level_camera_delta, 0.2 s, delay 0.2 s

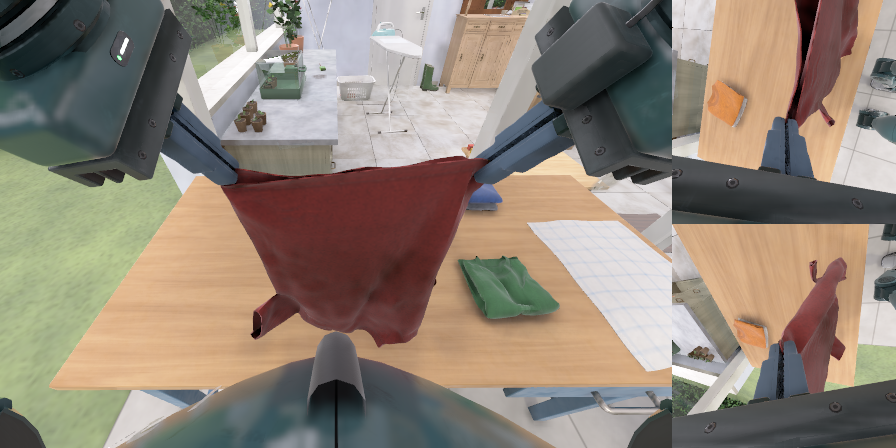R 142 121 198, -24 87 42, -1 44 -90, 3. L -105 123 198, 23 87 43, -1 44 -90, 2. Base. Head 0 45. Camera 1376, 0 70 71, 100 0 0

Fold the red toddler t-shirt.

R501521476487497507499 L499520476486503494499 E500500
